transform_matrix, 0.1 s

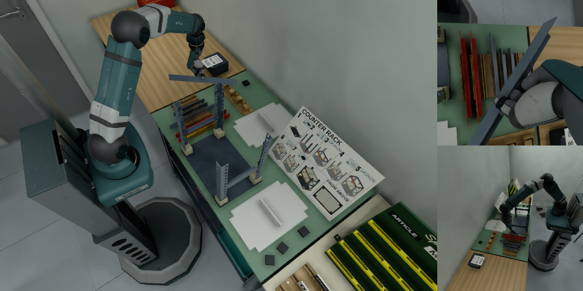R 527 283 1123, 45 -40 -80, -59 53 -60, 0, tips 33 55 116, 20 48 121, 5 40 64. Base. Camera 164 -531 1908, 25 48 -84, 88 -47 0
matrix: -0.668 -0.593 0.449 0.527 -0.744 0.534 -0.401 0.283 -0.001 -0.602 -0.798 1.123; gripper: 0.000; thumb: 0.033 0.055 0.116; index: 0.020 0.048 0.121; middle: 0.005 0.040 0.064
base: 0.000 0.000 0.000

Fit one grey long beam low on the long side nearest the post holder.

matrix: -0.874 -0.387 0.294 0.536 -0.486 0.698 -0.526 0.272 -0.001 -0.602 -0.798 1.190; thumb: 0.016 0.058 0.115; index: 0.020 0.046 0.120; middle: 0.005 0.041 0.064
base: 0.000 0.000 0.001
